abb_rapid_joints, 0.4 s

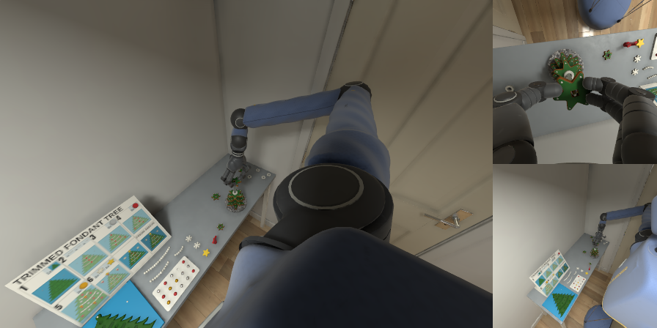R joints 67 88 -82 122 -71 -2 43, 489 -531 210, 1 17 -99, 17 97 17, 35, tips 0 -32 159, 15 21 159, -15 30 162. Torso joints 898. Base. Head -55 43. Camera 101 -79 899, 42 -60 -68, -82 -57 0
MoveAbsJ [66.9,88.0,-82.4,122.4,-71.4,-1.6,42.6], vmax, fine, tool0;
g_MoveTo 35.2;
Set_thumb [0.0,-32.0,158.6];
Set_index [15.2,21.2,159.1];
Set_middle [-15.2,30.4,161.9];
Set_torso [898.1];
Set_base [0.0,0.0,0.0];
Set_head [-55.3,42.6];

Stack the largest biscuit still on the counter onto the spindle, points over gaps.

MoveAbsJ [63.3,87.0,-84.3,120.4,-66.2,-4.0,40.4], vmax, fine, tool0;
g_MoveTo 20.2;
Set_thumb [0.0,-26.6,157.1];
Set_index [15.2,19.3,158.4];
Set_middle [-15.2,19.5,157.0];
Set_base [0.1,0.0,0.0];
